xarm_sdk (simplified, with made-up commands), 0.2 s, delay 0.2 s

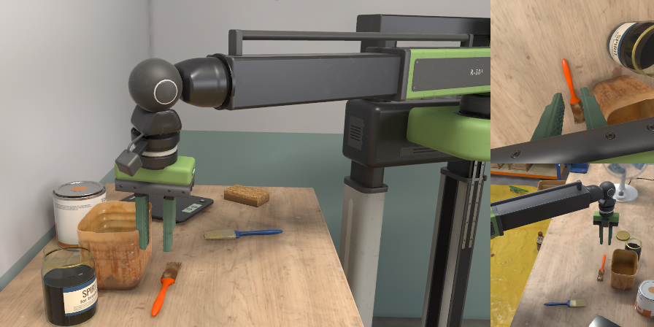R 214 -836 1001, -18 0 -98, -39 -92 7, 26. Camera 930 -949 1329, -90 33 -27, 34 94 2
arm.set_servo_cartesian([214.0, -835.9, 1001.3, 176.2, 9.4, -23.4])
arm.set_gripper_position(204)

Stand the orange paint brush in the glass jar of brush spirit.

arm.set_servo_cartesian([213.7, -836.0, 953.3, 176.2, 9.4, -23.4])
